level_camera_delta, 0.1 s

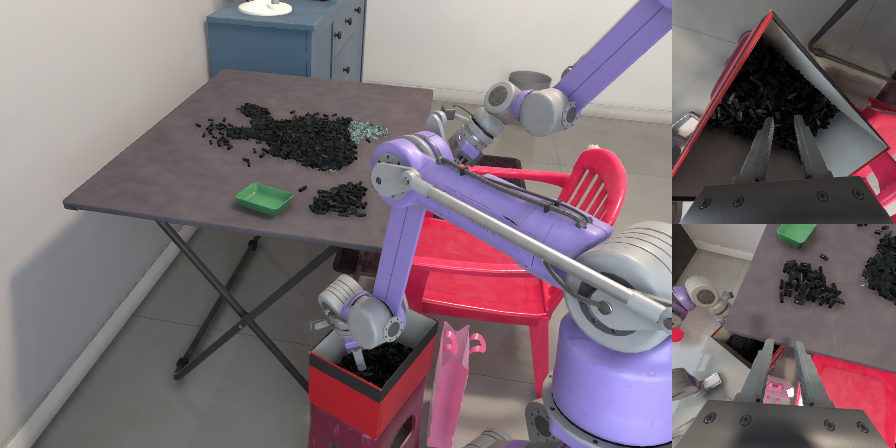R 208 591 1101, -60 80 1, 4 1 100, 30. L 83 939 938, 20 94 28, -19 -25 95, 30. Camera 1328, 2 53 85, 100 -3 0

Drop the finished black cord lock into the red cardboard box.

L500498500
